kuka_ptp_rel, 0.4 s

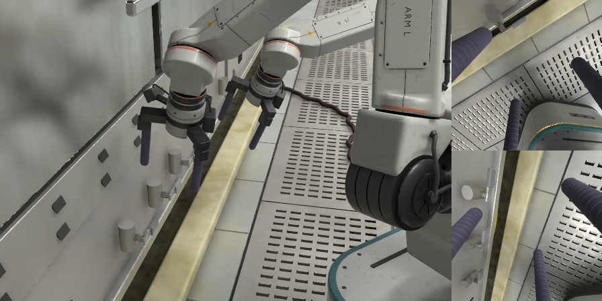R joints 114 13 67 89 72 71 -138, 680 70 350, 40 11 -91, 26 -97 0, 116. L joints 169 -15 -31 131 58 -48 -20, 475 371 421, 31 -3 -95, 44 -88 17, 116. Torso joints 71. Camera -360 806 915, 75 -49 -45, -54 -84 0

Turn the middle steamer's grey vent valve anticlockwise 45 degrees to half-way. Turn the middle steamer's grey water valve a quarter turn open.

R: PTP_REL {A1 -2.50, A2 1.47, A3 -3.77, A4 5.49, A5 -16.45, A6 -12.15, A7 10.30}
R: GRIP(92.0)
L: PTP_REL {A1 -0.82, A2 -0.28, A3 9.52, A4 7.36, A5 11.84, A6 26.43, A7 -10.15}
L: GRIP(92.0)
